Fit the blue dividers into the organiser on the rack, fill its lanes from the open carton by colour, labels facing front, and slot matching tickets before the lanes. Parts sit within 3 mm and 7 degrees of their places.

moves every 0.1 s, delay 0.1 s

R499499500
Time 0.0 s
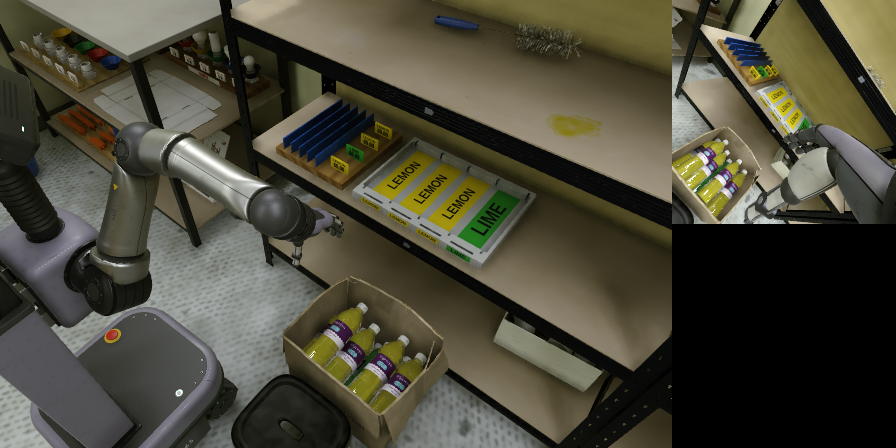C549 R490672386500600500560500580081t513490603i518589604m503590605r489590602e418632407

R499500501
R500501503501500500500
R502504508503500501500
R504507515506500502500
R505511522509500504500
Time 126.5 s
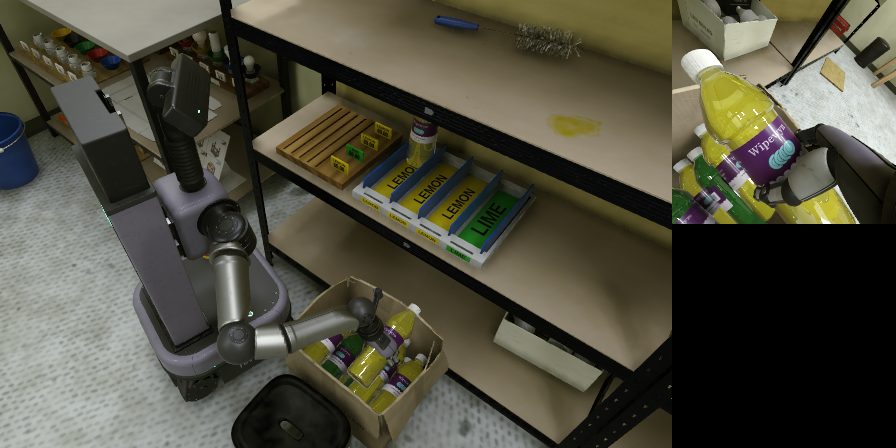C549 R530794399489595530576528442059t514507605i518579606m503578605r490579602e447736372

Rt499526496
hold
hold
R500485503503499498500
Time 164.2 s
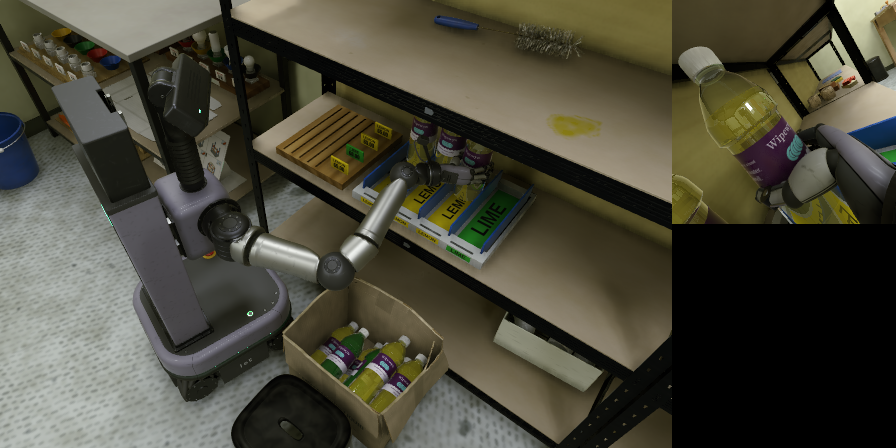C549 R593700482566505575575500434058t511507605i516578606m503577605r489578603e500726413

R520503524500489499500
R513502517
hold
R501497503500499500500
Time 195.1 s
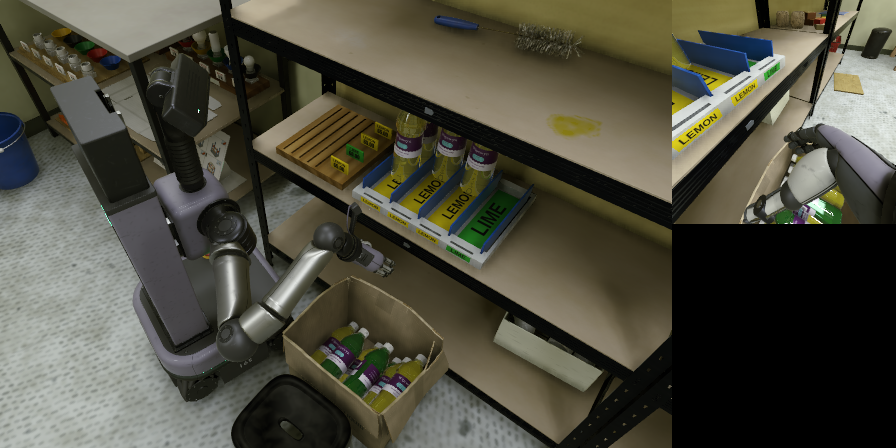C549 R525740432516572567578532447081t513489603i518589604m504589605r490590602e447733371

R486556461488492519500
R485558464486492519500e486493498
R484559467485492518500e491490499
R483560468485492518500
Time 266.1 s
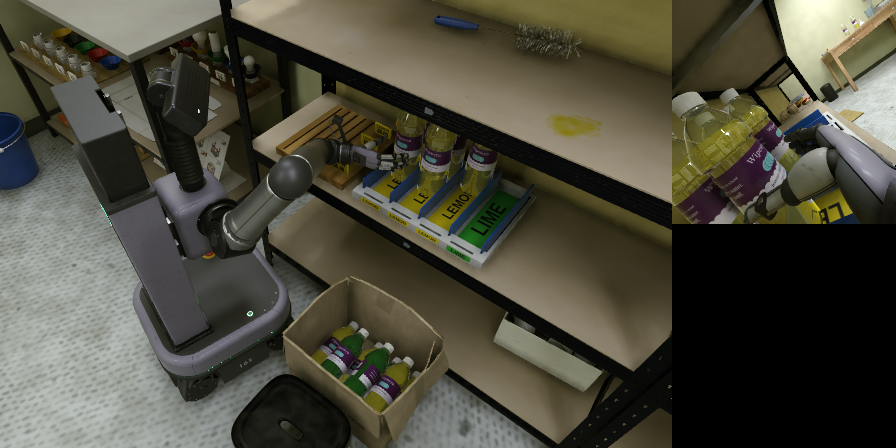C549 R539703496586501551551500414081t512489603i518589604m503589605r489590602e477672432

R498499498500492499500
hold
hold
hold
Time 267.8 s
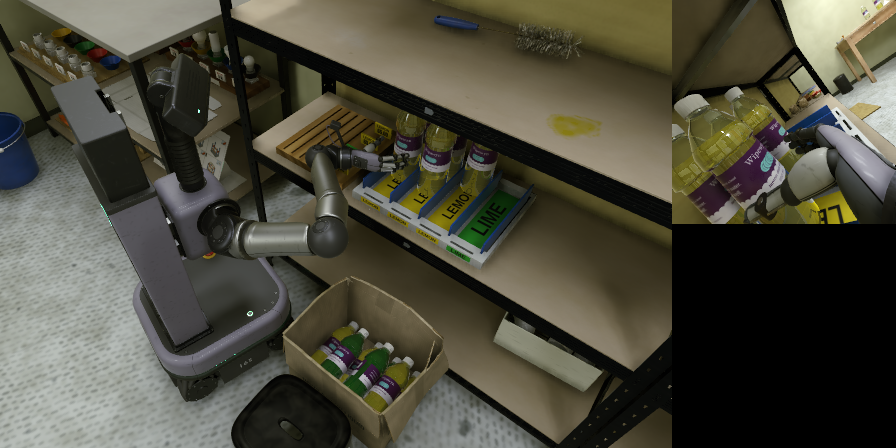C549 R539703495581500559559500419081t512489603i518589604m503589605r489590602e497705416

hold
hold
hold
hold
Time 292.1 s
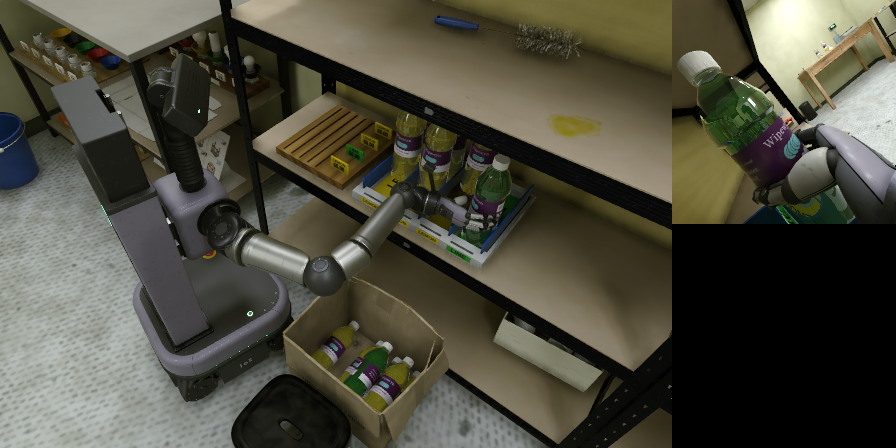C549 R591705443597500524524500403058t514505606i517576606m503576605r489577602e494718402

R508482512500492501500
R514479523500484502500
R520482530499479502500
R523485533499476502500i501488501m501492499r500492500e506497511
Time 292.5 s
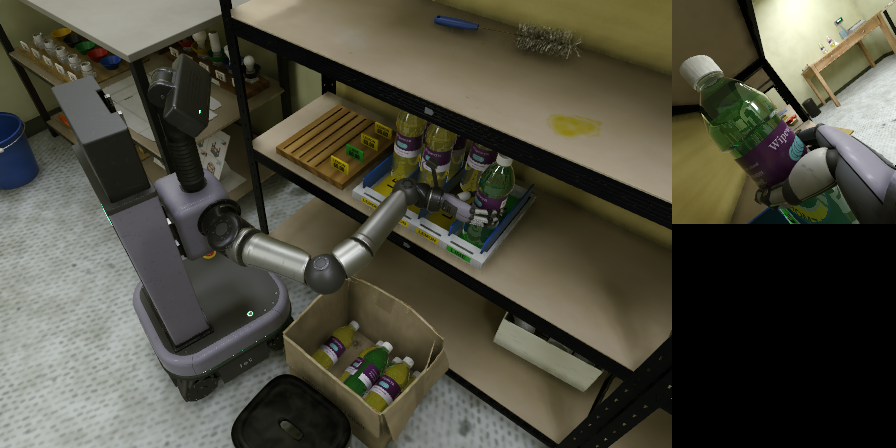C549 R593702446595502531531500405056t510507605i516575606m503575606r489577602e494716403

R525489533499475501500t506524498
R526492533500475500500
R527494533500475500500
R527495533500475500500t506525497m500493499r501495500
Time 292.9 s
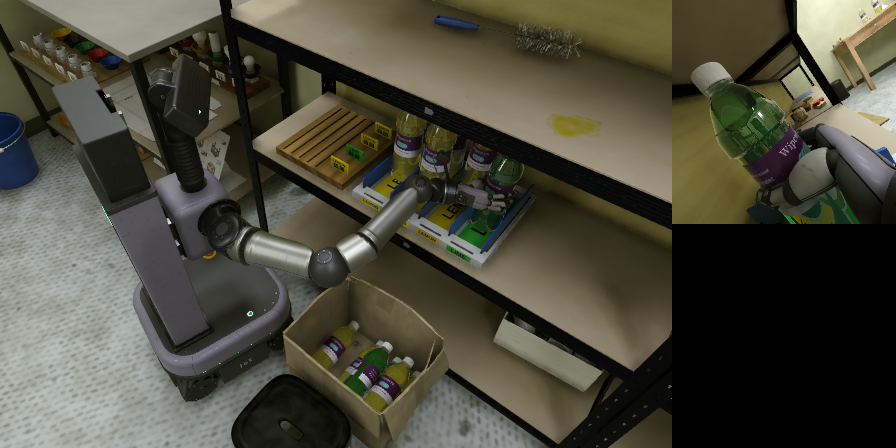C549 R603700459582504558558500418056t511507605i516576606m503575605r489575602e497715409

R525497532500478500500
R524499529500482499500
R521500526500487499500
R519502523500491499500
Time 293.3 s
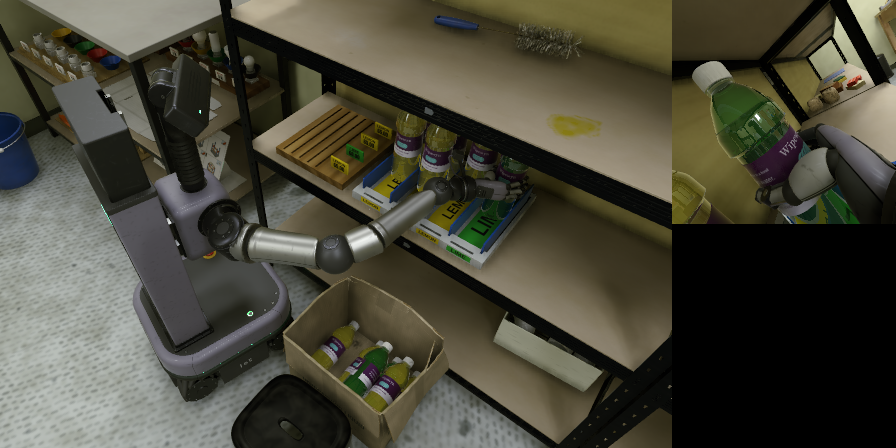C549 R610701468567505574574501433056t511507605i516576606m503575605r489576602e500714416

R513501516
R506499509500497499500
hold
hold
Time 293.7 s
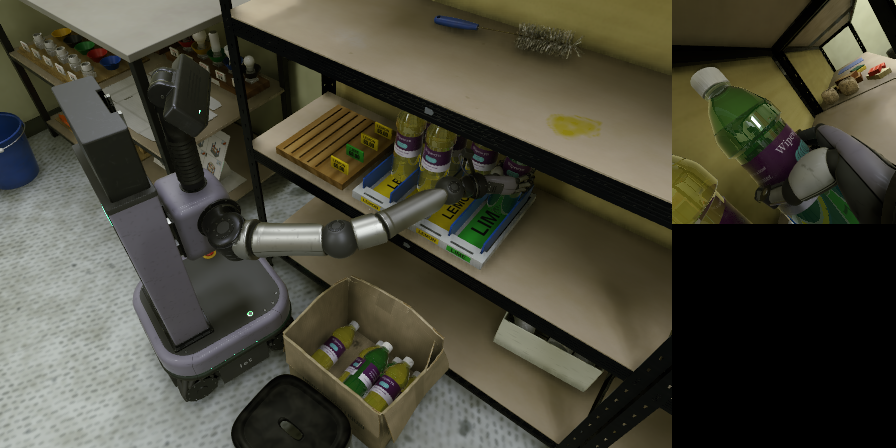C549 R615701474561504579579500439056t512507605i517577606m503574605r489575602e502713425

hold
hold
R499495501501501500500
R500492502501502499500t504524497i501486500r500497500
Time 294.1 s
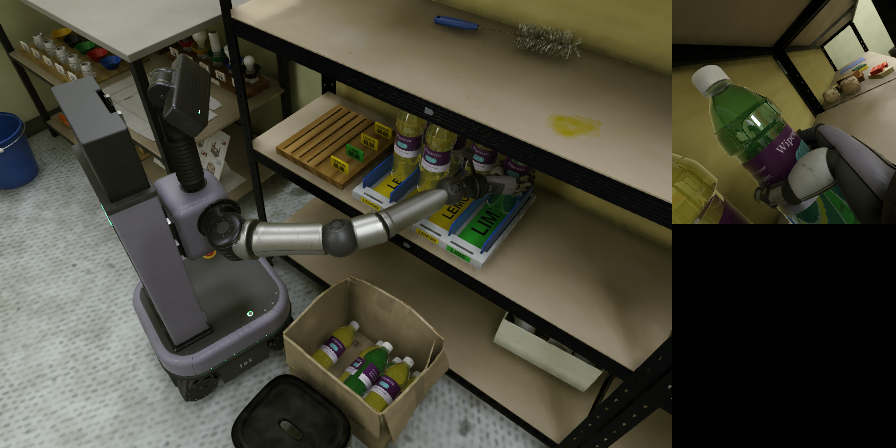C549 R616702474561504579579500439056t513507605i517577606m503574605r489575602e502713426

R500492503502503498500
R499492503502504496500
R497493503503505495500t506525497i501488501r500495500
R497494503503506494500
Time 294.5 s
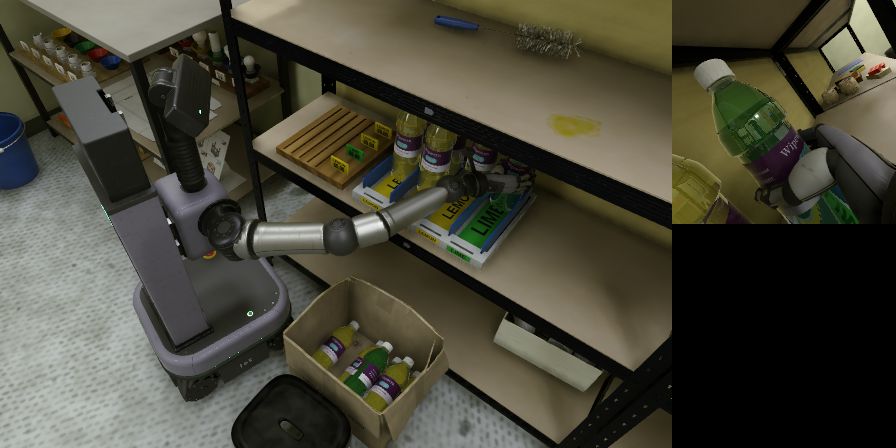C549 R616701475563502577577499437055t512507605i517575606m503574605r489576602e503714427

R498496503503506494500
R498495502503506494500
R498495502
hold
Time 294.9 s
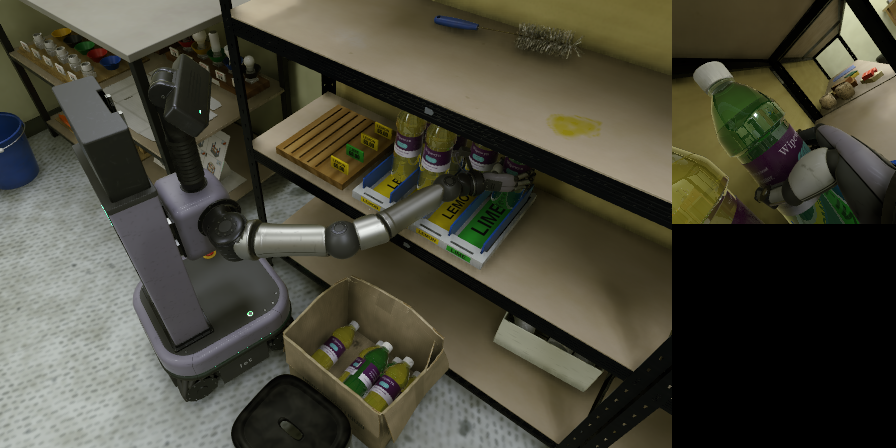C549 R616700476568495573573497432056t512507605i517576606m503575605r489575602e504717428

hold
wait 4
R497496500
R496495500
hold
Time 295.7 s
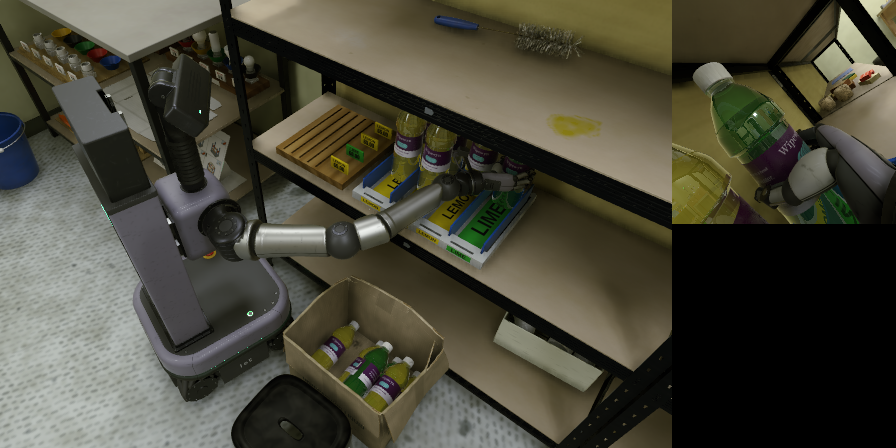C549 R616700476569494572572497431056t512507605i517576606m503574605r489575602e504717427

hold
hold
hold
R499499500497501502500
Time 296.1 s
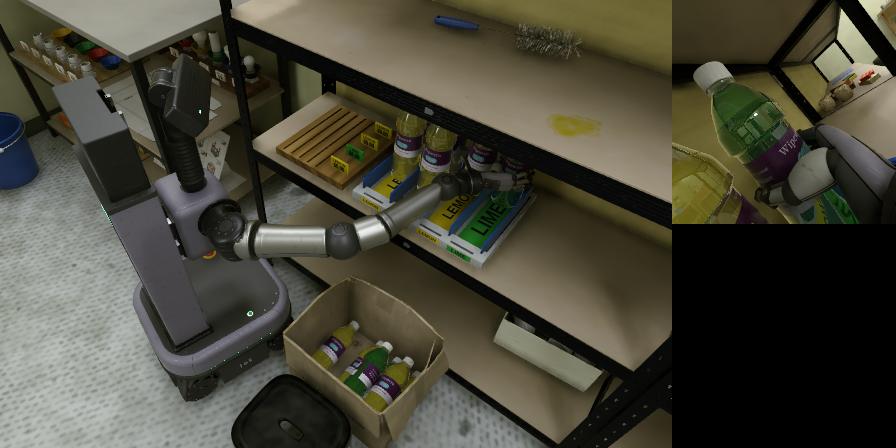C549 R616700476569494572572497431056t512507605i517576606m503574605r489575602e504717427

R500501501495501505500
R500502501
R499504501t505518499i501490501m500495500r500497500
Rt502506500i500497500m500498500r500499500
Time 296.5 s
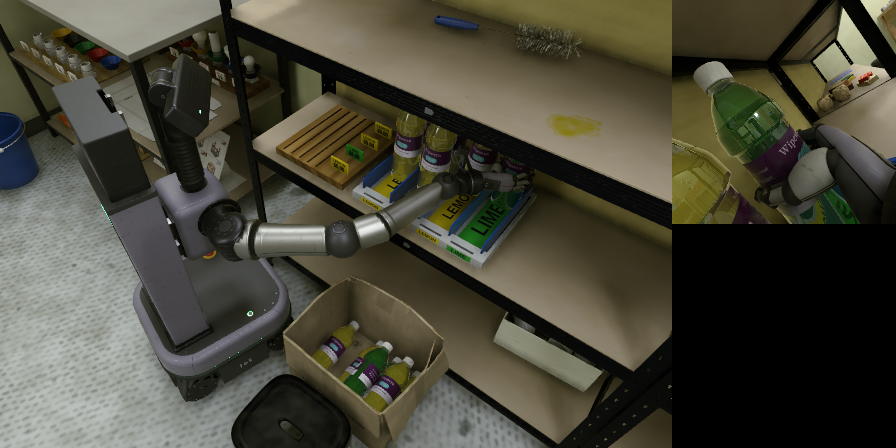C549 R616701476570499572572497430056t512507605i517576606m503575605r489575602e504716428

R498500501t500499500i500501500m500501500r500501500
R498498500t500498500i500502500m500502500r500502500
Rt500498501i500503501m500503500r500503500
Rt501498501i500503501m500504500r500504500
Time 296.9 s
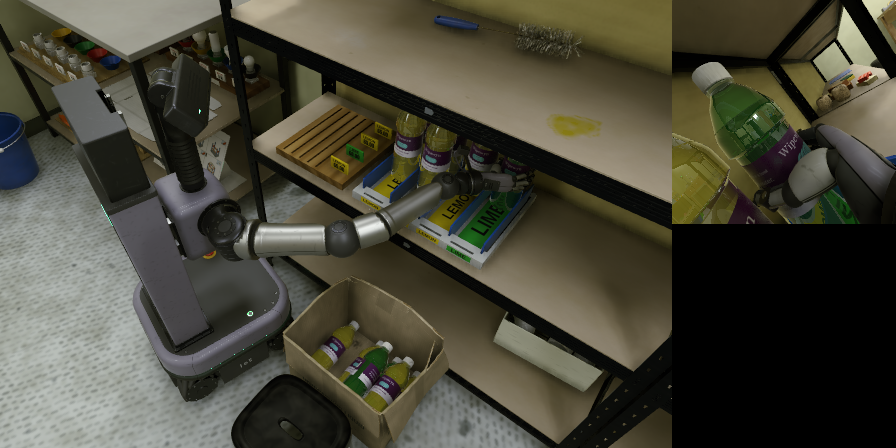C549 R616702476570499572572497430062t511503605i516579606m502576606r488577602e504716428

Rt501495500i501504499m500507499r501507500
Rt502495500i501503499m501506500
Rt502496499i502504499m501504500
Rt502498499
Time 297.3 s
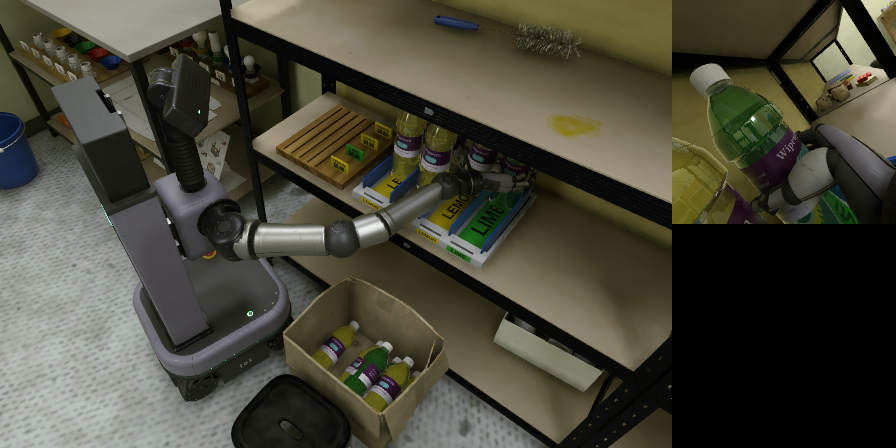C549 R616702476570500572572497430078t511494605i517585606m503583605r489584602e503716428

Rt501505501i500499500m500497500r500495500
Rt500515502i499492502m500496500r501500500
Rt499500500i500497500m500501500r500501500
R500500499t500497499m500502500
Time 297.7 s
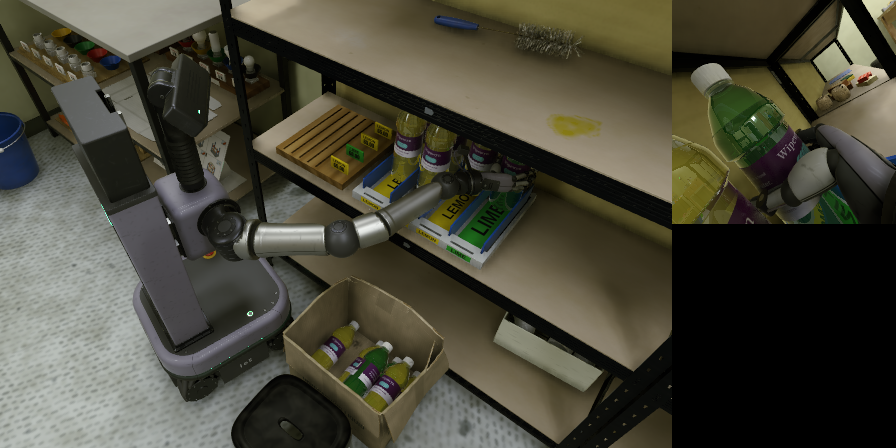C549 R616702476570500572572497430073t513498605i518584606m503582605r489582602e504716428

R501501499t500494499
hold
Rt500499500
Rt500501500
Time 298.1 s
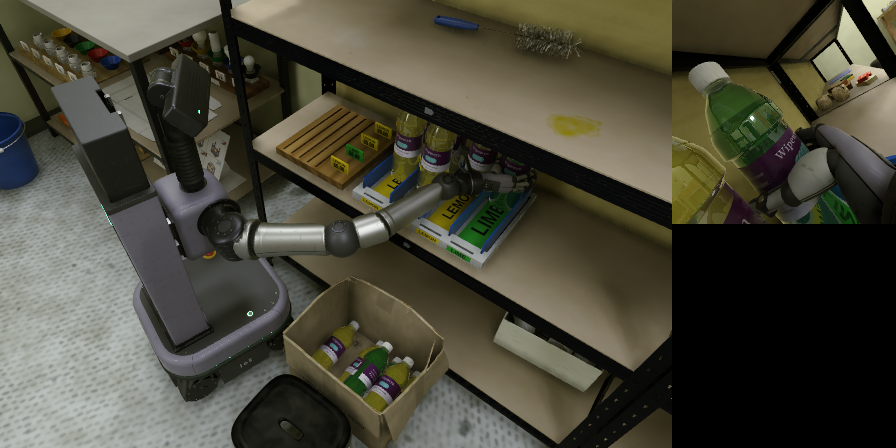C549 R616702476570500572572497430078t513493604i518584605m503583605r489584602e504716428

hold
hold
R496498497t500501500
R493498494
R489498489
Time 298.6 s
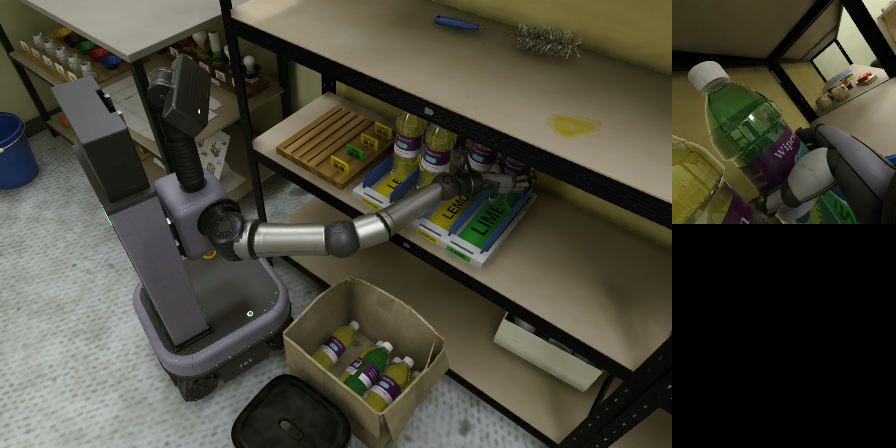C549 R616702475570500572572497430076t513495604i518584605m503583605r489584602e503716427

R485499485
R480499481
R478499478
R482498483
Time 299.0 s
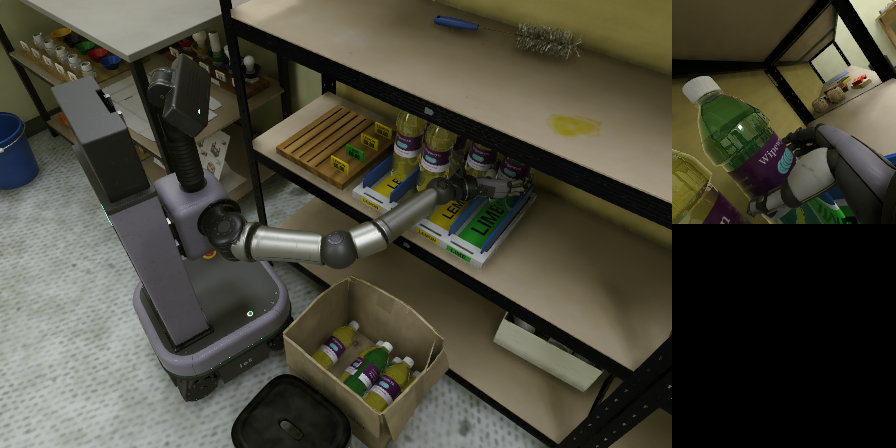C549 R611702471570500572572497430076t513495604i518584605m503583605r489584602e502716420

hold
hold
hold
hold
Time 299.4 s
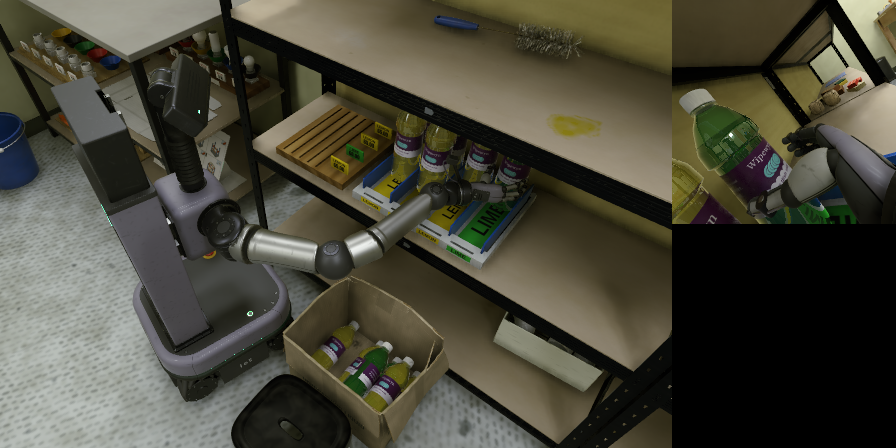C549 R608702467570500572572497430076t513495604i518584605m503583605r489584602e499717413

R491501493498500501500
R481503485496499502500
R467507473492498504500
R455511466489497506500
R448513461488497508500
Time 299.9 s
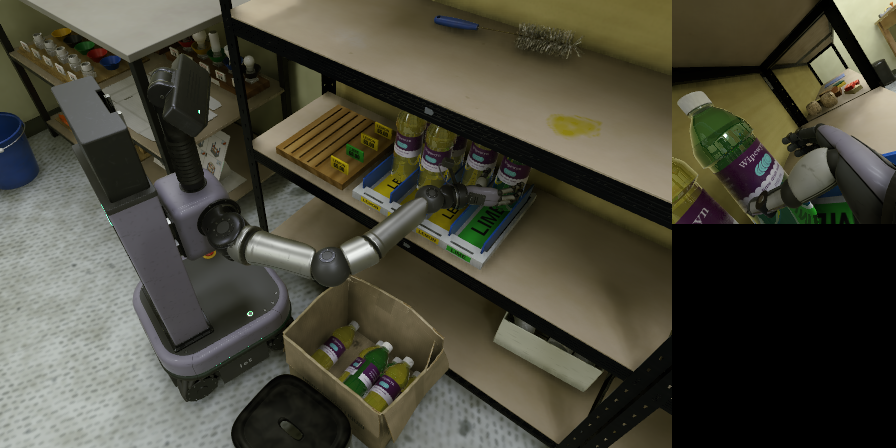C549 R602704462569505572572495431076t513495604i518584605m503583605r489584602e494719402

R445515459487497508500
R444517458487496509500
R445519458487495510500
R446521458487494512500e456529464
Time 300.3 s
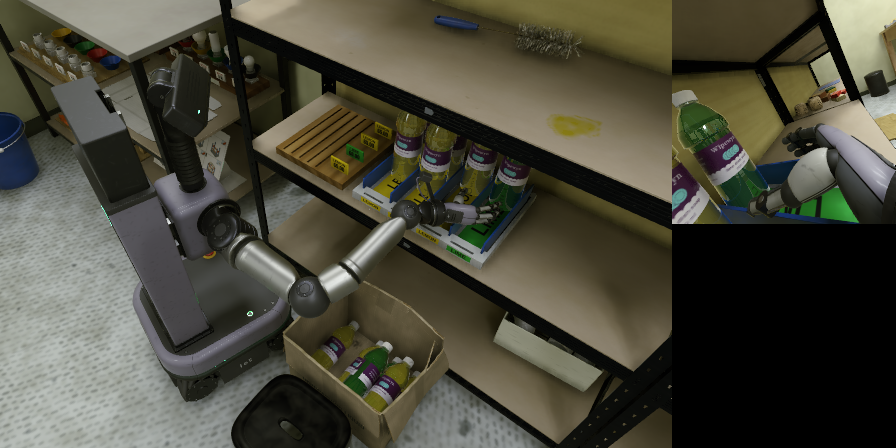C549 R584709449566522572575493434076t513495604i518584605m503583605r489584602e481727386

R448524459488494513500
R449528459488493515500
R451531459488493517500
R454535461489492519500
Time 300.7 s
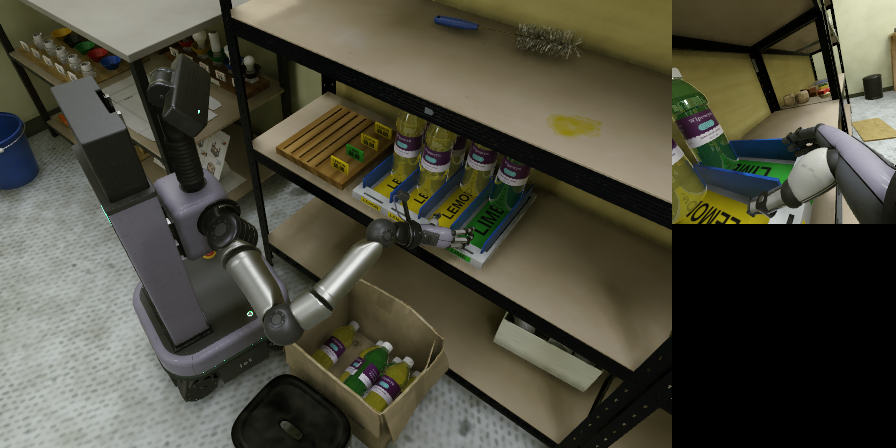C549 R568718435557540572580496440076t513495604i518584605m503583605r489584602e466735378

R456537462489492521500
R459540464490492522500
R460541466490492522500
R461543469490493522500
